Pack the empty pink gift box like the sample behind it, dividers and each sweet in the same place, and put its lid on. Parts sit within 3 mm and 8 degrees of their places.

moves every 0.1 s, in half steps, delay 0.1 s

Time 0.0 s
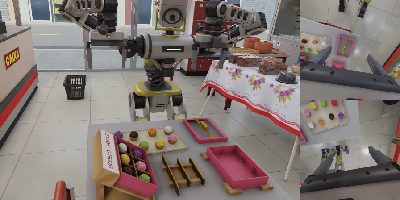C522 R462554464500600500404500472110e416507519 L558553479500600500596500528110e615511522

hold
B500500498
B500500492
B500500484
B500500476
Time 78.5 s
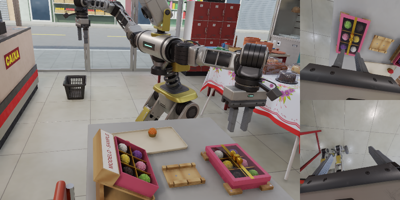C522 R402554606500600500449500586110e443507665 L567580405500600500403499477032e594544469

hold
hold
hold
hold
hold
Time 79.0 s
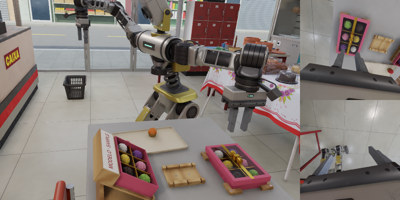C522 R402554606500600500449500586110e443507665 L567580405500600500403500477032e594544469

done
